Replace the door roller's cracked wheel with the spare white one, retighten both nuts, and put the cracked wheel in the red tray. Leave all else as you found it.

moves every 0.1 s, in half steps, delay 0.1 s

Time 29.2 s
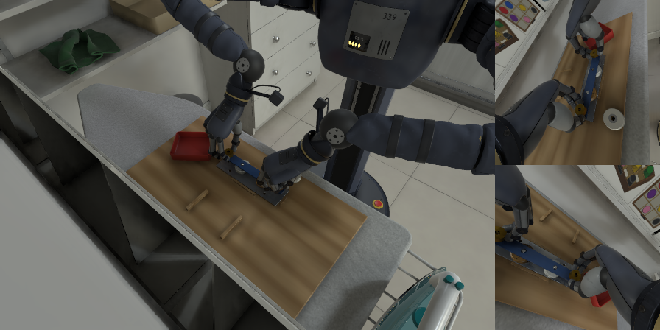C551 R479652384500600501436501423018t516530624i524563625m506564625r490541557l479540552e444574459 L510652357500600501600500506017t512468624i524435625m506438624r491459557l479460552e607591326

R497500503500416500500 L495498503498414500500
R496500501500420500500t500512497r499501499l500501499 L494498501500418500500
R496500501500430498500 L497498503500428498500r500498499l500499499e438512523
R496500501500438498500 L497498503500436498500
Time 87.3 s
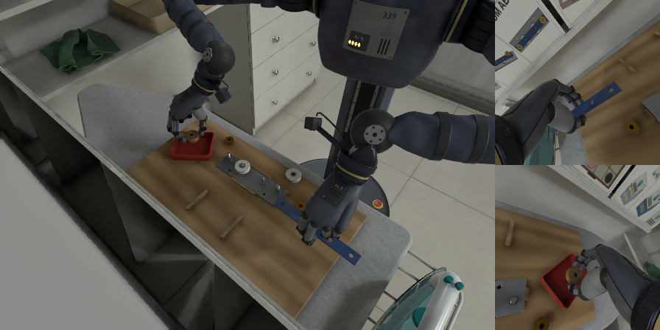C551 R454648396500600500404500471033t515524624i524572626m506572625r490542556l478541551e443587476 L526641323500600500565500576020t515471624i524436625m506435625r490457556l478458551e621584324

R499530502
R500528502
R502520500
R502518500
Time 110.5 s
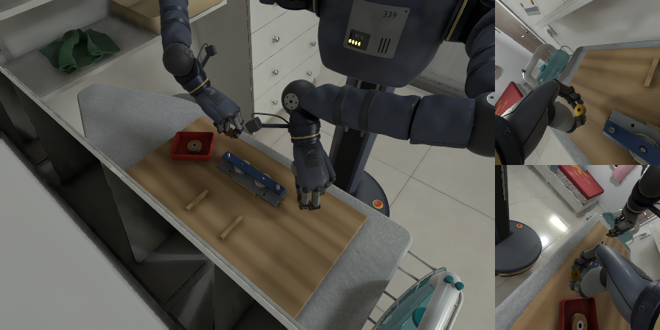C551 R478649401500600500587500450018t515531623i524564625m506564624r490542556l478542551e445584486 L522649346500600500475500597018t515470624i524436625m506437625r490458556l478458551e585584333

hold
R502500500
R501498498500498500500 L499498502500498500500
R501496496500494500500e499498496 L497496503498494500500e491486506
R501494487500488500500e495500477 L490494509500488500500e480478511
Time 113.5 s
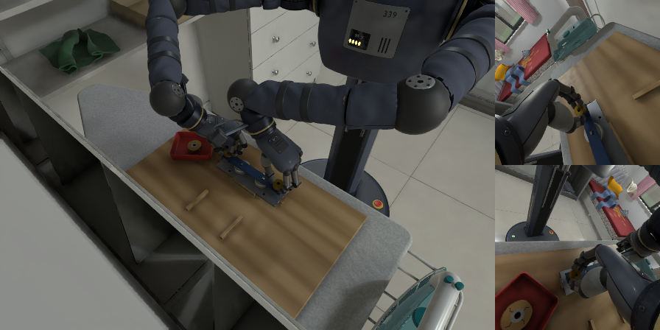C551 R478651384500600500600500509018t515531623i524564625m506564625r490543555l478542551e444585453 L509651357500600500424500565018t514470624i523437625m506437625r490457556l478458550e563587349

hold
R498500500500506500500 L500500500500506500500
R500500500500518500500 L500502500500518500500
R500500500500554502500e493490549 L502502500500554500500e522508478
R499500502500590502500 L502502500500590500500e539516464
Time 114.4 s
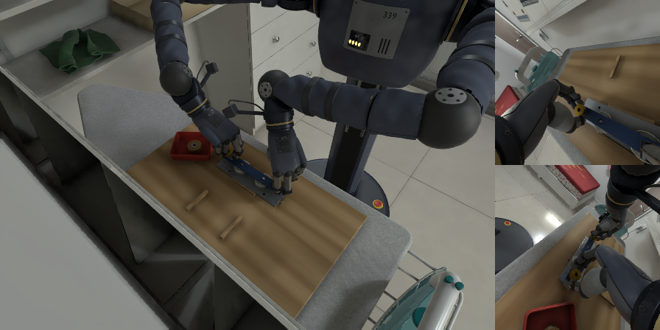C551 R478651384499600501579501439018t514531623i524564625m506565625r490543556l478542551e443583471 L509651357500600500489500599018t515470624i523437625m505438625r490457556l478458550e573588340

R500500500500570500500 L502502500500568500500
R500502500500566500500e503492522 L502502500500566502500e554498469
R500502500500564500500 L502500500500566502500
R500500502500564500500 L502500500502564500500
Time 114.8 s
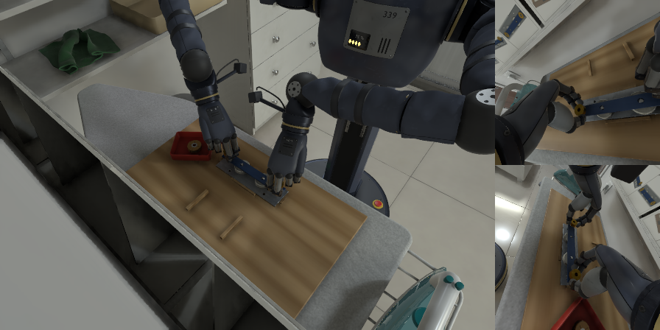C551 R478651384500600501537501407018t515531623i524564625m506564625r490543556l478542551e444580478 L510651357500600499542500591018t515470624i523436625m505438625r490457556l478458550e584584333

R500502502500566500500 L500500500502564500500
R500502500500574500500e496504474 L500502500500572500500e559484478
R502500500500582500500 L502502500500582500500
R502500500500584502500 L501500498502584500500
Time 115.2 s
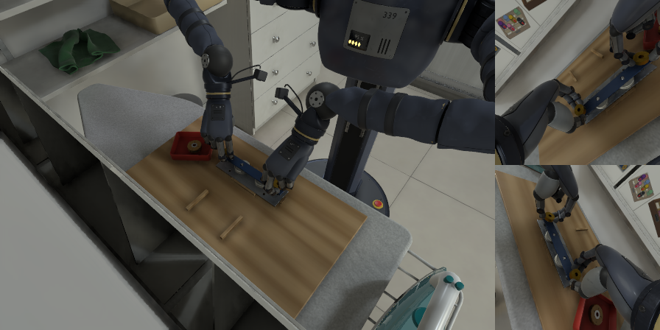C551 R478651384500600500488500401018t514531623i524564625m506564625r490543555l478542551e444581477 L510651357500600500580500560018t515470624i524436625m505438625r490457556l478458550e595582329

R500500498500580502500 L501502498502578500500e541476490
R500500498500574500500e499500416 L502502500502572501500e518482500
R500500498500570500500 L502502500502568500500e512476499
R500500498502566501500 L501502498502564500500
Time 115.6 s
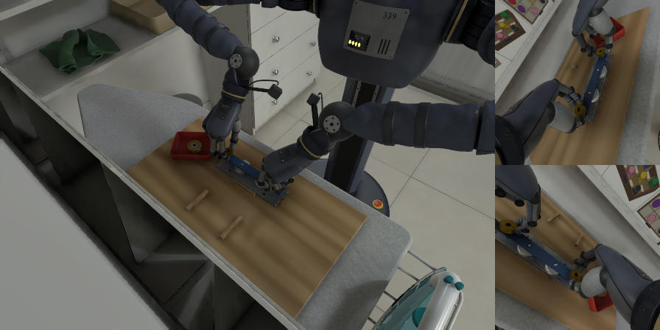C551 R479651384500600499431500428018t514531623i524564625m506564624r490543555l478542551e443582458 L510651357500600500600500499018t515469624i524436625m505437625r490457556l478458550e604576326

R500500498502562501500m499495499 L500502498500560500500
R500500500500560500500 L500502498500558500500t499488497m501506498e507560494
R500502500500564500500 L500502498500564500500e505596497
R500502498502574500500 L500502498502574500500e489608507
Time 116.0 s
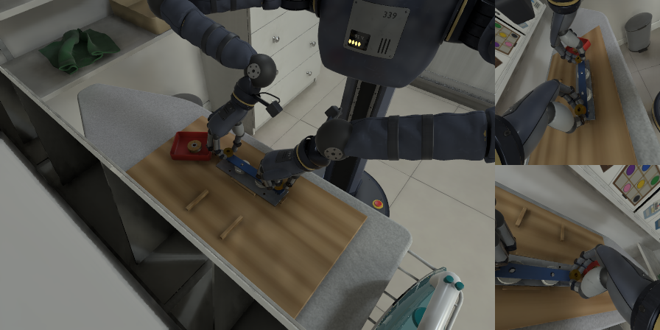C551 R479651384500600499406500466018t515531623i524564625m505563625r490543556l478542551e445584444 L510651357500600499590499456018t515469624i524436625m506437625r490457556l478458550e605586326

R501502498502582500500e523492425 L500502498502584500500e467598518
R500502498502594500500e531458421 L500502498500596500500
R500502498502604500500e537436423 L500502498500604500500
R500500498500578500500e531452448 L500502498500578500500
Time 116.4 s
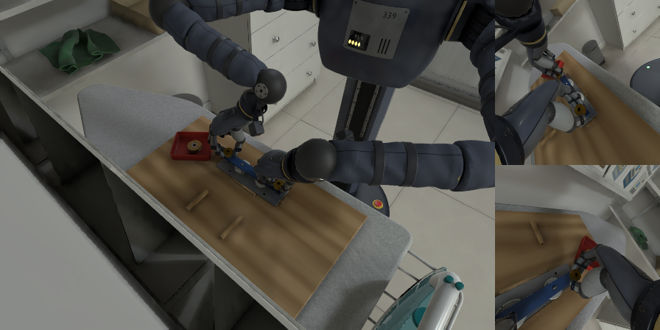C551 R479651383500600500404500529018t514531623i524563625m505563625r490543555l478542551e452577428 L510651357499600500546500411018t514469624i524436625m506437625r490457556l478458550e594600331

R500500498500536500500 L500500498500536498500
R500500500 L500500500
hold
L500502500500500500500
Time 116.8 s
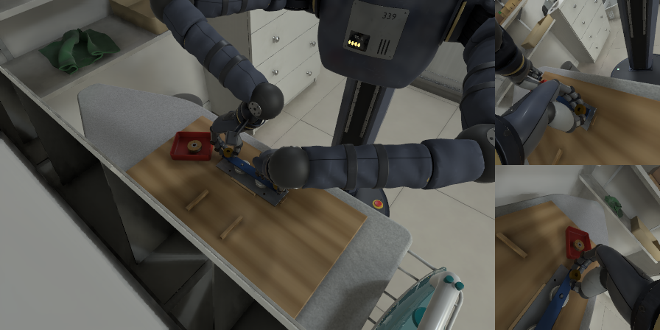C551 R479651383500600500415500553018t514531623i524563625m505564625r490543555l478542551e453575426 L510651357500600500522500402018t514469624i524436625m506437625r490457556l478458550e589600332

hold
R500500500500498500500t502507499i499496499m500497499 L500502500500498500500t500493498i499504499m500505498
R500500500500492500500t500502500i500499500m500499500 L500502500500494500500t500498500i500501500m500501500
R500500500500476500500t500499500i500501500m500501500 L500502500500476500500t500501500i500499500m500499500
R498502500500438500500t500498500i500502500m500503500 L500502500498438500500t500502500i500497500m500497500
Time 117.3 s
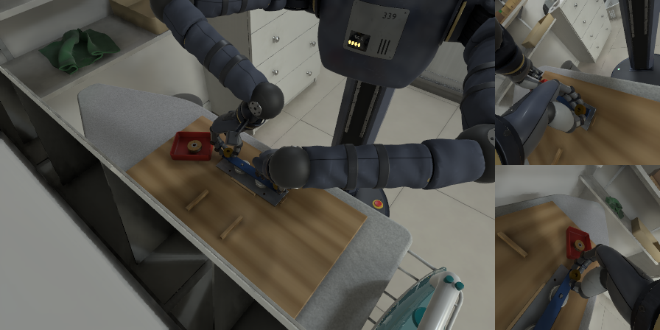C551 R479651383500600500414500551019t514530624i524564625m505564625r490543555l478542551e453575426 L510651357500600500523500403019t514470624i524436625m506436625r490457556l478458550e590600332

R498502500500408500500t500497500i500504500m500504500e481478543 L501500498498408500500t500503500i500496500m500496500
R501498504500404500500t500496500i500505500m500505500r500499501l500500501 L502498500500404500500t500505500i500495500m500494500r500501501l500500501e574472474
R501498504500412500500t500495500i500505500r500498504l501498503 L500496502500410502500t501505500i500495500m500495500r500502504l500502504e551452480
R500500502500420500500t500497500m501503500l501497504 L499498504500418502500i500497500m500497500r500501503l501503504
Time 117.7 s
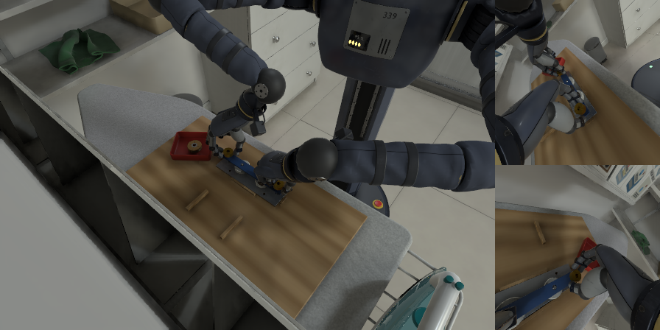C551 R479651383500600501401500489028t514525624i524569625m505569625r490542556l478542552e449570437 L510652356501600499577499436029t514474624i524430625m506431626r490458556l478458551e605594327

R500500500500426498500r500499506l500499502 L499498502500426502500t501502500i499500500r500501506l500501503e522450491
R500500500498430499500l501498503e478518583 L500500502502430500500i500501500l500500502
R499500502498430500500r500500502l500500502 L502498501502430500500l500500502
R499498502500426500500r500500502 L500498502500426500500r500500502
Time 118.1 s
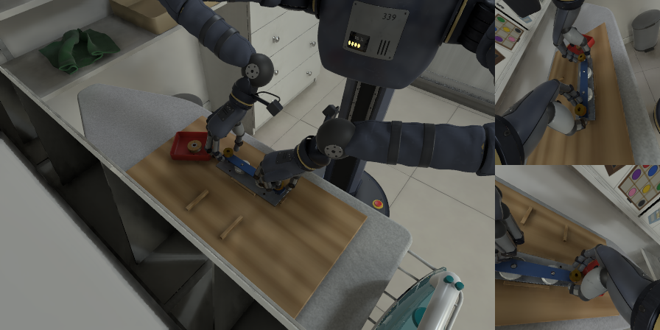C551 R479651383500600500421500439033t514523624i524571625m506571625r490541563l479538556e444572453 L510651357501600500599499485033t515477624i524429625m507429626r490459563l478460555e607586326

R500500502500422500500t501500500r500500502l500500502e494502588 L498500500500420500500r500500502l500500502
R500500500500420498500 L498498500500418502500
R498500500500418498500r500500502 L498498500498416500500r500500502l501500502
R498500500500418498500l500500501e506490552 L498500500498416500500r500501501
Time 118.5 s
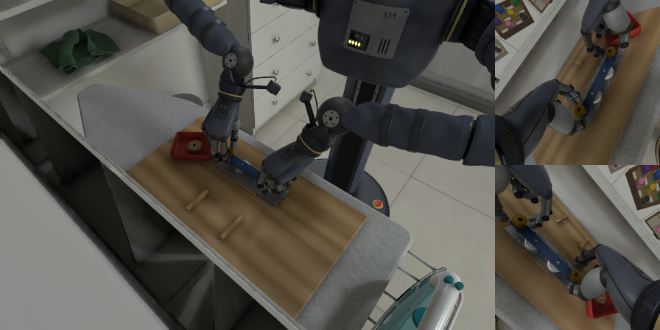C551 R479651384500600501467501406033t515523624i524571625m506571625r490541565l479538558e444573470 L510651357500600501591500541033t515477624i524429625m507429626r490459565l478460558e601590327

R498500500500426498500r500499501 L498500500500426500500
R498498499500438498500l500501501 L500500500500438498500l500501501
R500498498500446498500 L502502500500444498500e451506520
R498498499500450500500e500498500 L502502500500446498500
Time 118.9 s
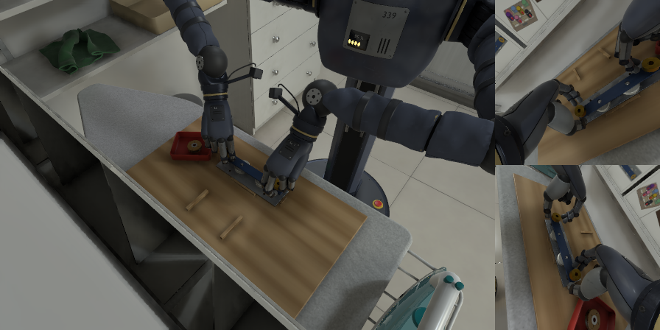C551 R478651384500600501518501402033t515523624i524571625m506571625r490540566l478539559e445568473 L509651357499600500559500581033t515477624i524429625m507429626r490460566l479461559e590593331

R498500499498448500500e496524501 L500500500500446498500
R498502500500444500500e493540504 L499500502500444498500
R500500500500440498500e492544494 L499500502500442498500e451508528
R500500500500438498500e494544485 L500500500500442500500e453486527
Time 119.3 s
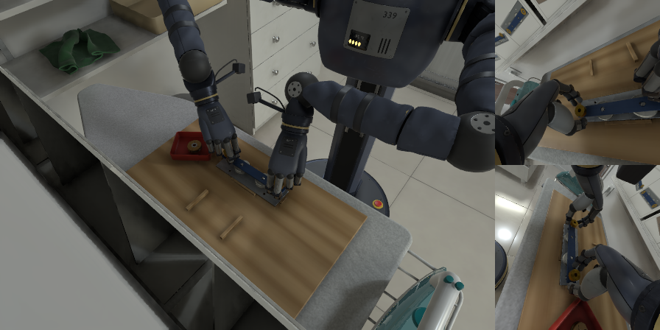C551 R478651384499600501554501416033t515523624i524571625m506571625r490540566l478539559e444575473 L510651357500600500522500598033t515477624i524429625m507429626r490460566l479461559e580596336

R502500500500428500500e495538468 L500498498500430500500e446476533
R502500500500410500500 L500500498500410500500e444494540
R500498500500394498500 L500500500500396498500e439492547
R500498498500388498500 L500500500500390498500e445472546
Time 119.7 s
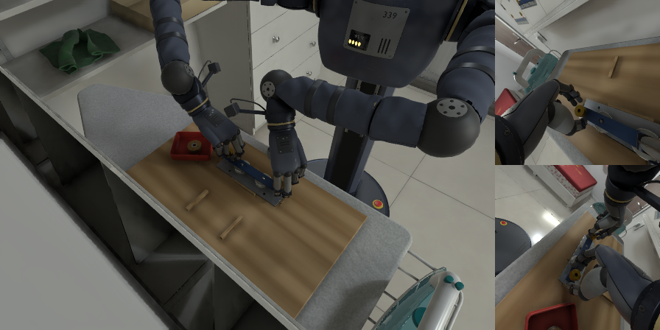C551 R478651384500600500592500460033t515523624i524571625m506571625r490540566l478539559e443580462 L509651357500600500465500594033t515477624i524429625m507429626r490460566l479461559e569593344

R501500498500412500500 L500498498500412500500e459464534
R501500498500456500500 L500498500500456500500
hold
hold
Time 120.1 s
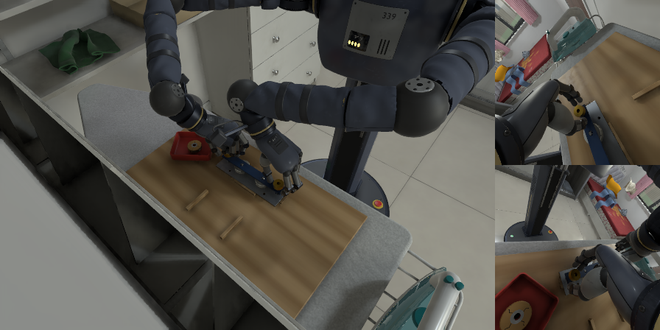C551 R478651383501600500600499509033t515523624i524571625m506571625r490540566l478539559e444581452 L509651357500600500424500565033t515477624i524429625m507429626r490460566l479461559e563588349

R500500502500500502500
hold
hold
R500500500
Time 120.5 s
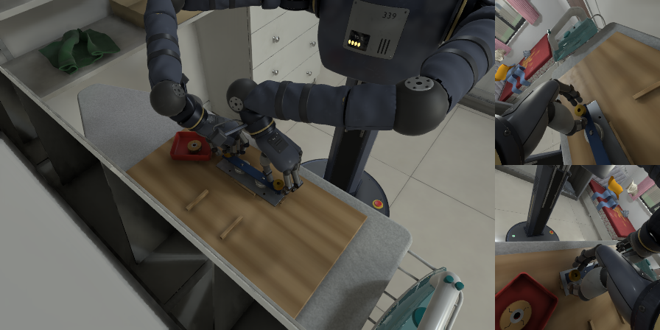C551 R478651383500600500600500509033t515523624i524571625m506571625r490540566l478539559e444581451 L509651357500600500424500565033t515477624i524429625m507429626r490460566l479461559e563588349

Rt500503500i500496500m500496500 Lt500496500i500503500m500505500
R500500500500502500500t500509500i500495500m500495500 L500500500500502500500i500509500
R500500500500504500500t500504500i500495500m500495500 L500500500500504500500t500496500i500504500m500506500
R500500500500506500500t500503500i500495500m500495500 L500500500500504500500t500496500i500505500m500506500
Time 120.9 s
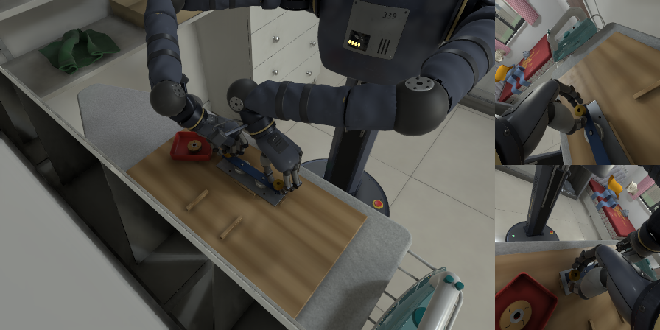C551 R478651383500600500600500508024t515528624i524567625m506567625r490540566l478539559e444581452 L509651357500600500425500566025t515474624i524435625m506433626r490460566l479461559e563588349

R500500500500506500500i500497500m500498500 L500500500500506500500t500496500i500503500
R500500500500506500500t500504499m500498499 L500500500500508500500t500496500m500501499
R500500500500514500500t501508498i499497499m500497498r500500497l501500497 L500500500500516500500t500497499i499501499m500503498
R500500500500550500500t501509498i499496498 L500500500500550500500t501492498i499503499m500506498r500499498l500499498e520500481
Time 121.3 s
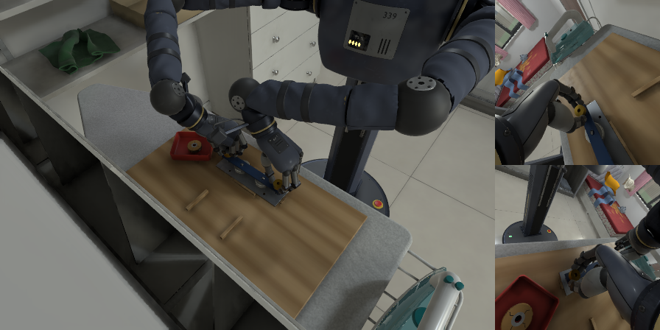C551 R478651383500600500600500503020t515529624i524565626m506564625r490540566l478539559e444581453 L509651357500600500429500570020t515471625i524437625m507435626r490460566l479461559e563588348

R500500502500588502500t501509498i499495498m500496499r500500497 L502500500500586500500t501491497r500500497l501500497e541514464
R500500502500602500500r500500497l501500498 L502500501500600502500r500500497l501499497e555516454
R500500502498598500500t501509498i499494499m500495499r500500497l501500498 L502500501500598502500t499490497i499504499m499506498r500500497l501499497
R500500500498588500500t502510497i499493498m500494498r500500497l500500498 L500500500500586500500t498489497m499507497r500500497
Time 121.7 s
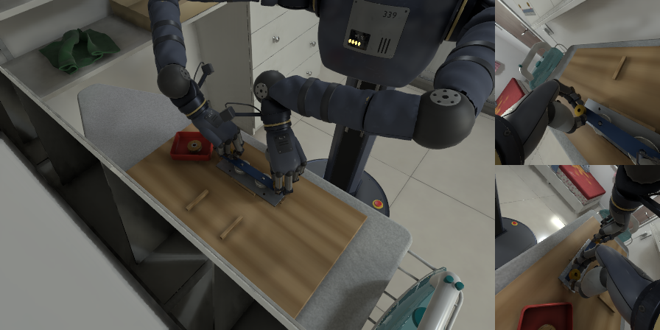C551 R478651384500600501579501439019t514531624i524565625m506564625r490540561l479539555e443580470 L509651357500600500490500599019t517470624i524437625m506437626r490460562l479460556e574589340

R500500500500574500500t502512497r500500497l500500498 L500500500500574500500t498488497i499506498r500500497l500500498
R500500500500566500500l500500498 L502500500500566500500r500500497l500500498
R502500500500564500500t502511497r500501498l500501498 L502500500500564500500l500500498
R502500501500566500500t502508498i499495499m500497499e503516520 L502500500500564500500r500499498l500499498
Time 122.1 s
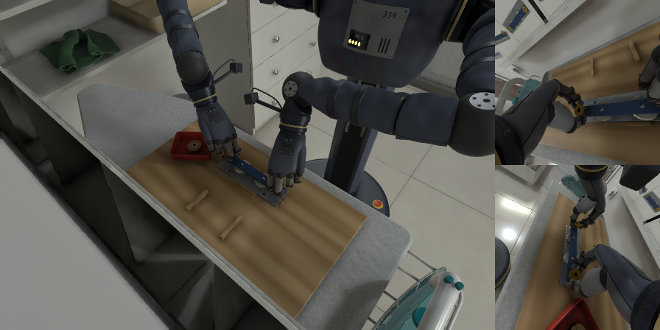C551 R478651384500600501544501410018t515531624i524564625m506563625r491540559l479540553e444578476 L509651357500600500535500594018t516470624i523438625m506437625r491460559l479460553e581586335

R502500501500566500500m500496499r499501499l500501499 L501500498500564500500
R500500500500568500500t502511497i499494499m500495498r499501499l500501499 L501498498502566500500
R502500500500572500500t502512497i498493498m499494498 L501500498502572501500t498488496r499499499l500499499
R502500500500580502500r500501499l500501499 L501500498502580501500e563486479
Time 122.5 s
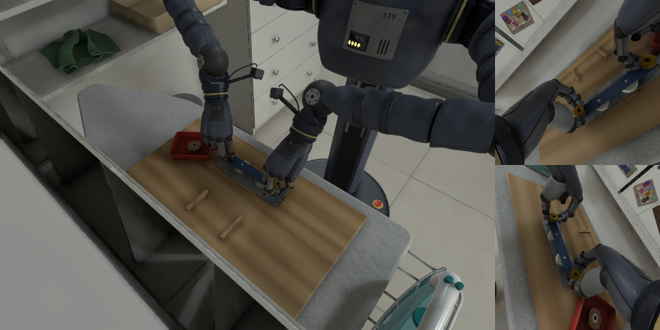C551 R478651384500600501490501400018t515531624i524565625m506564625r490541557l478541552e444582477 L509651357500600500579500561018t516470624i523438625m506437625r490459557l479459552e595584329

R500500498500584502500r500502499 L501500498500582500500
R500500498500582500500 L501500498500578500500i499505499r500499499e539472491
R500500498500576500500 L501500498502572500500
R500500498500572502500 L501500498502568500500
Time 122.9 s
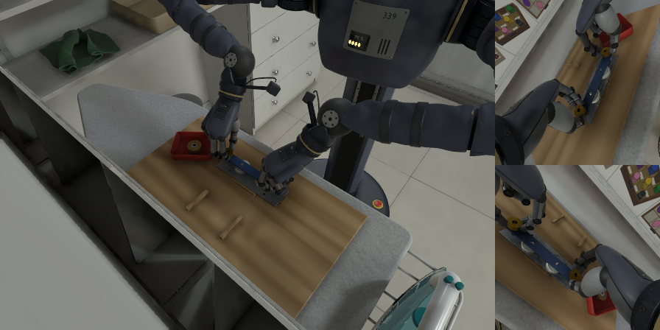C551 R479651384501600500437500423018t515530624i523564625m505563625r490543556l478542551e443583464 L510651357501600499600499507018t515470624i523437625m506436625r490458556l478458551e604579326

R500500498500566502500e505504417 L501500496502566500500
R500500498502564501500 L499500496502562500500
R500500500502562501500 L497500497502558500500e503544497
R500500500502564501500e513510433 L497500497502562500500e500582498
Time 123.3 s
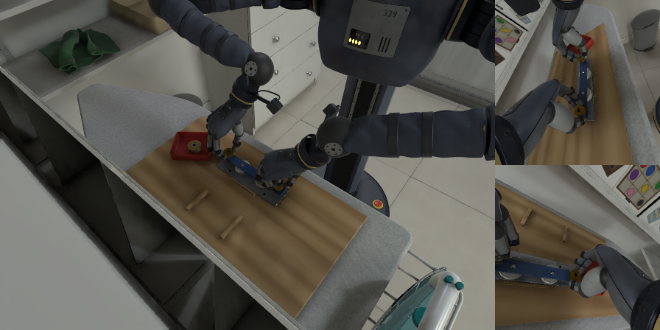C551 R479651384500600499411500455018t515530624i523564625m505563625r490543556l478542551e444584452 L510651357500600499594499467018t515470624i523437625m506436625r490458556l478458551e604577326

R498502499502576500500e517498424 L497498497502574500500e491608506
R500502498502586500500t502510497i500495499m501497499 L499500496502586500500
R500502498502596500500m501498499 L500502498502596500500
R498502500502604500500t502512497i499495499m500497499 L498500499501604498500
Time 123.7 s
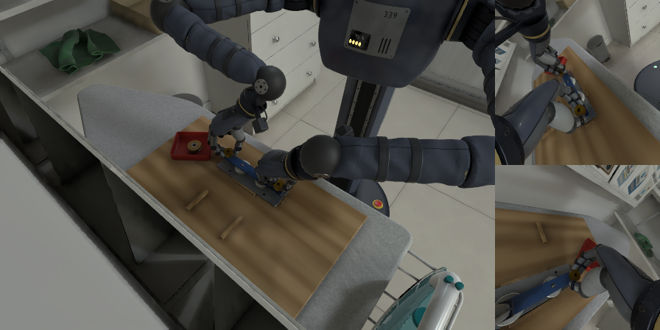C551 R479651383500600499402500520019t514530624i524564625m506563625r490543556l478542551e449588434 L510651356499600499554499416018t515470623i523437625m506436625r490458556l478458551e598597329

R498500499502578500500t503513496i499494498m500495498 L498500500501578498500t498489497i499506498r500499499
R498500499502536501500t503514496e526382455 L498500500502536500500e466502514
hold
hold
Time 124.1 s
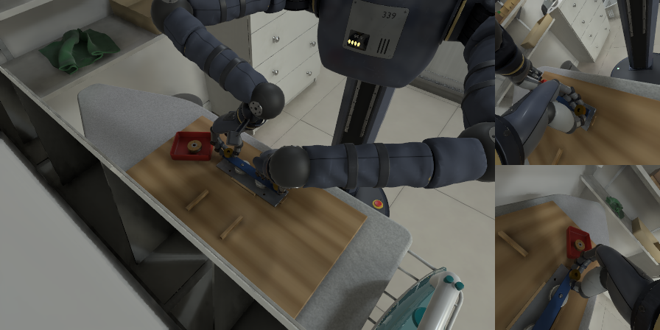C551 R479651383499600500415499552018t514531624i524564625m506563625r490543556l478542551e453576426 L510651357499600500521500402018t514470624i523438625m506437625r490457556l478458551e590598332

Lt499492498i500503499m501506498
Rt503510498i499495499m500496499 Lt500493498m501506498
Rt503510497 Lt500492498
Rt502507498i499497499m500498499 Lt500494499i499502500m500504499
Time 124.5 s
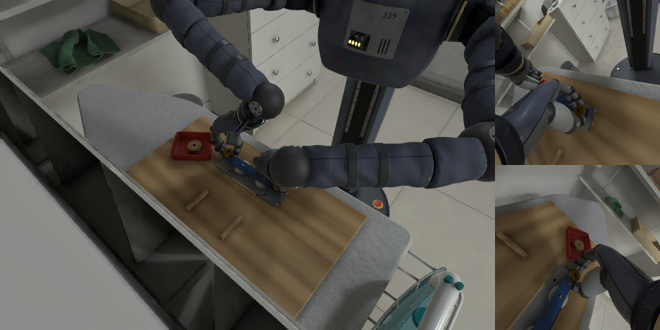C551 R479651383500600500415500552019t514530624i524564625m506563625r490543556l478542551e453574425 L510651357499600500521500402019t513471624i524438625m507436625r490457556l478458551e589598332

R498500500500494500500t500502500i500499500m500499500 L498500500500494498500t500498500i500501500m500501500
R498500500500476498500t500499500i500501500m500501500 L498500500500476498500t500501500i500499500m500499500
R498500500500440498500t500498500i500503500m500503500 L500500500500440500500t500502500i500498500m500498500
R498502500500412500500t500498500i500504500m500504500e483478541 L502500500500412500500t500503500i500496500m500496500
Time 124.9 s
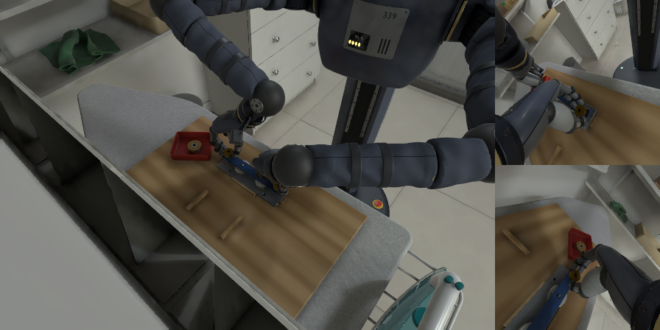C551 R478651383500600500406500533023t514527625i524565625m506565625r490543556l478542551e452573428 L509651356500600499541499409022t514472624i524436625m507435626r490457556l478458551e594598330

R500500502500408500500t500496500i500505500m500506500r500500501l500500501 L502500500500408500500t500505500i500494500m500493500r500501501l500500501e570474475
R503498503500412500500t500496500r500499502l500498504 L500498502500412502500t501504500r500502504l500502504e553456481
R500500502500418500500i500502500r500498506l500499503 L500498502500418502500m500497500l500501503
R500502502500424500500i500501500r500499504l501498505 L500500502500426502500r500501506l501502505
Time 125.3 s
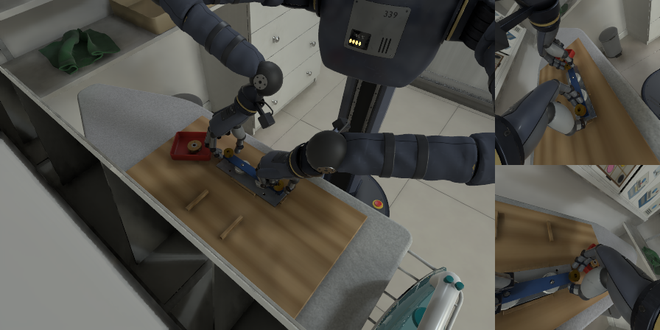C551 R478651384500600501405500469032t514523625i524570625m506570625r490541559l478540554e448569439 L510651356500600499588499452033t514477624i524430625m507429626r490459559l478460554e606591326

R500500502500428500500i500501500l500500503e477520586 L500502502502428500500i499499500r500501505l500500503e514488497
R500500500500428498500r500500502l500500503e478532598 L500500502502426500500r500501504l500500503
R500500500500426498500l500500502e483534601 L500500500500424500500r500500502l500500502
R499498502498422499500r500500502 L498496500498422500500r500500502e482516504
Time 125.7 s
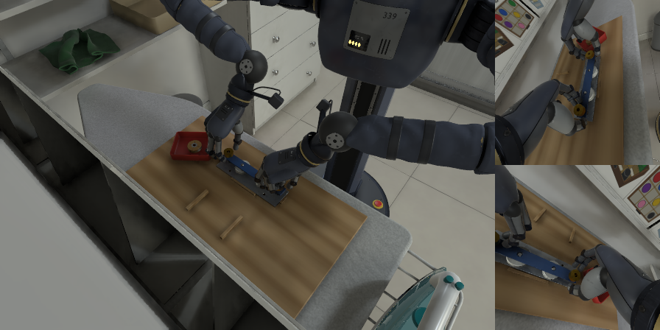C551 R479651383500600501434501425033t514522625i524571625m506571625r490541563l478540558e444574458 L510651357501600500600499504033t514477624i523429625m507429626r490460564l478460558e607589326

R499500502498418500500r500500502l501500501 L498498500500416500500
R500500500500414500500r500500502l501500501 L498500500500412500500l501500501
R500500500500420498500 L498500500498418500500
R498500500499430496500r500499501l500499501e506486534 L500500500498428500500l500501501e443512520
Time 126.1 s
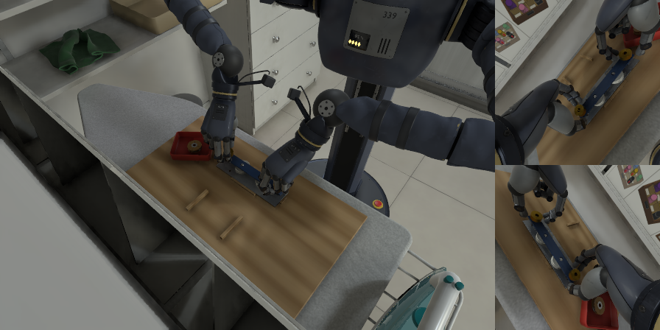C551 R479651384499600501489501401033t514522625i524571625m506571625r490541565l479540559e444575474 L510651357499600500580500560033t514477624i523429625m507429626r490460566l479460559e598595328

R498500500500438498500r500499501 L500502500500436498500
R500498498500440498500 L500502500500440498500
R500500498500442500500e500498498 L500502500500442498500
R497498497498444500500e498520499 L500500500500442498500
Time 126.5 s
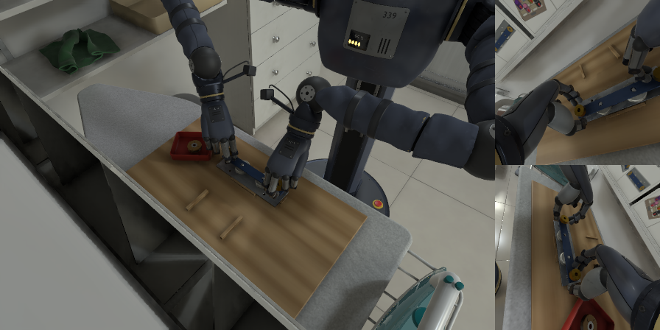C551 R478651384500600501528501404033t514522625i524571625m506571625r490540566l478539560e444572475 L510651357499600500550500586033t514477624i523429625m507429626r490460566l478461560e590597331

R498500500500444500500e495534497 L500500502500444498500e453506526
R498500500500440500500e495540487 L500500502500440498500e451486526
R500500500500428498500e494546475 L500500500500428498500e441462530
R502500500500414498500 L500500498500416500500e439474537
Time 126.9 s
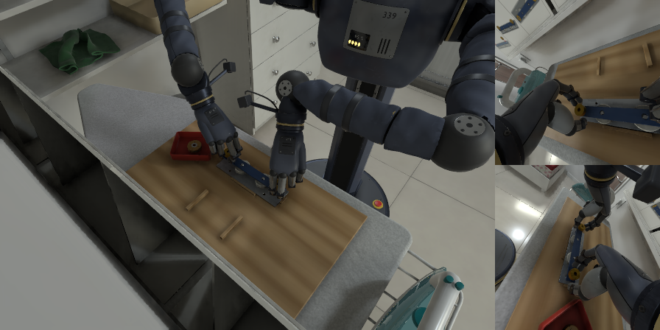C551 R478651384500600501571501430033t514522625i524571625m506571625r490540566l478539560e443580472 L510651357500600500501500600033t514477624i523429625m507429626r490460566l478461560e577595338

R502500500500404500500 L498500499500406500500e440488543
R501500498500398500500 L500500500502400500500e441478545
R501500498500394500500 L500500500500396500500e447460543
R501500498500398500500e510514411 L500498498500400500500e454462540
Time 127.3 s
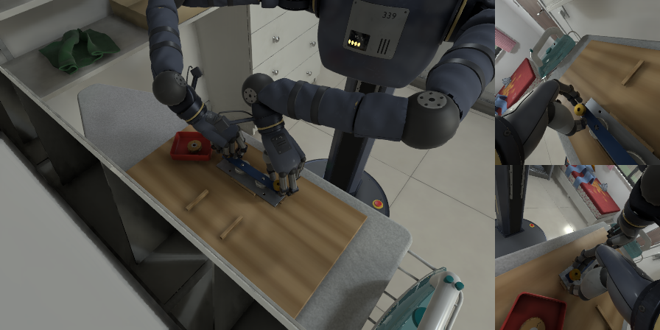C551 R478651384500600500599500485033t514522625i524571625m506571625r490540566l478539560e443582461 L509651357500600500442500581033t514477624i523429625m507429626r490460566l478461560e568592345

R500498500500432500500 L500498500500434500500
L500498500500474500500
hold
hold
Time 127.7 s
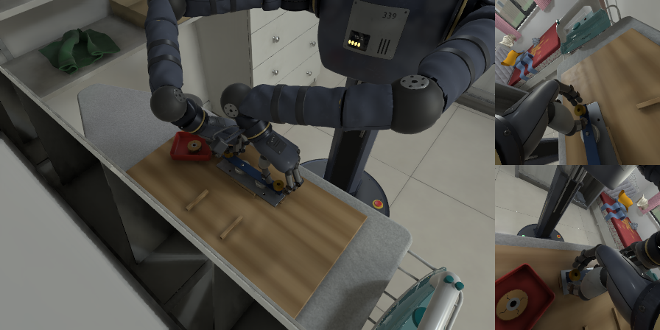C551 R478651384501600500597500525033t514522625i524571625m506571625r490540566l478539560e444584449 L509651357500600500415500552033t514477624i523429625m507429626r490460566l478461560e562588350

Rt501504500i500497500m500497500 L502500501500502500500t501497500i500503500m500504499
R502502500500504500500t501506500i500496500m500495500 L502500500500504500500t501496500i500505500m500506499
R502502500500506500500i500496500m500495500 L500500498500506500500i500505500
R502500500500506500500t500505500i500496500m500495500 L500500500500506500500t500497500i500505500m500505500
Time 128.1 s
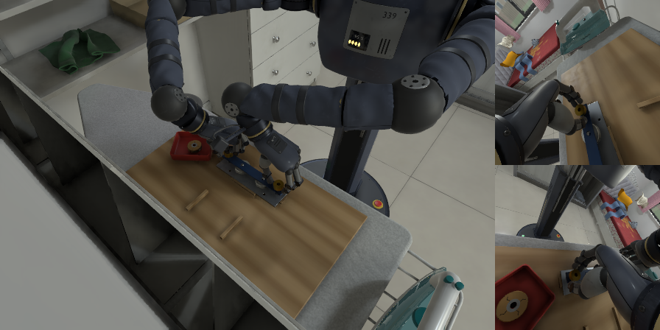C551 R478651383500600500597500522024t515527625i524567625m506566625r490540566l478539560e444584449 L509651357500600500416500554025t515474624i523433625m507434625r490460566l478461560e562588350

R500498502500506500500t500505500i500496500m500495500 L500500502500506500500t500497500i500505500m500504500
R500500502500514500500i500496500m500499500 L500500500500514500500t500497500i500501500
R500500500500548502500t500504499i499499500m500498499 L500500500500550500500t500497500m500499500e515504484
R500500500500586502500t501508497i499498499m500496498r500501498l501501498 L500500500500586500500i500503499m499501499e535510467
